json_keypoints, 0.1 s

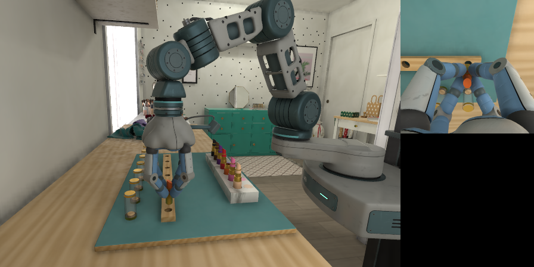R 553 174 76, 0 0 -100, 54 84 0, 11, tips 0 -15 157, 16 0 157, 0 14 157, -14 0 157. Base. Camera 466 597 282, 5 -98 -20, -100 -5 2
{"arm": {"points": [552.4, 173.7, 195.5, 544.3, 161.4, 75.5, 560.8, 187.0, 75.6], "thumb": [0.0, -15.5, 156.8], "index": [15.9, 0.0, 157.1], "middle": [0.0, 14.0, 157.3], "ring": [-14.2, 0.0, 156.9]}, "base": [0.0, 0.0, 0.000]}

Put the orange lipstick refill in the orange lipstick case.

{"arm": {"points": [540.5, 159.8, 232.4, 535.1, 151.7, 112.4, 545.9, 168.5, 112.5], "thumb": [0.0, -4.7, 152.2], "index": [0.7, 0.0, 149.6], "middle": [0.0, -2.9, 149.5], "ring": [0.1, 0.0, 149.6]}, "base": [0.1, 0.0, -0.001]}
